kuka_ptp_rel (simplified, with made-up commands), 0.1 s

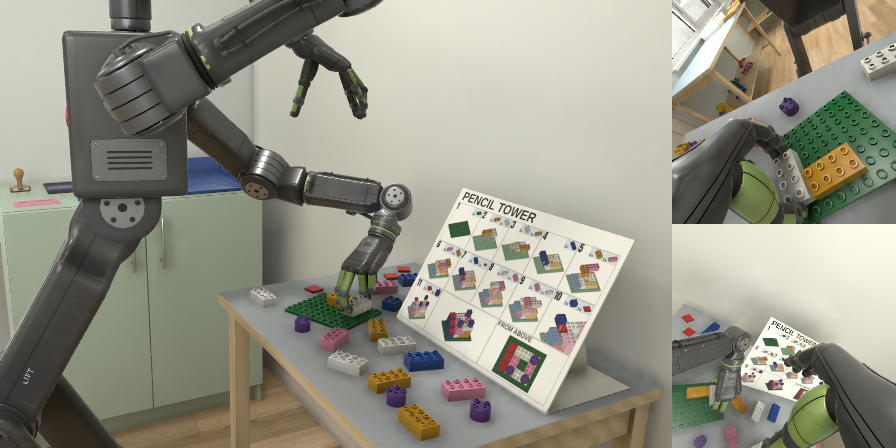R joints 119 9 -86 115 85 -96 106, 358 54 427, 0 0 -100, 100 0 0, 96, tips 15 -12 123, 21 106 124, 4 106 125, -13 107 122, -28 104 102. L joints 45 13 -48 57 74 -101 -112, 440 96 35, 0 -1 -100, 80 60 -1, 57, tips 15 -10 124, 23 -82 125, 6 -83 125, -10 -43 56, -22 -41 51. Torso joints 472. Base. Camera 68 -1175 549, 24 94 -26, 97 -24 3

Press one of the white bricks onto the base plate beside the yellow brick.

L: GRIP(42.8)
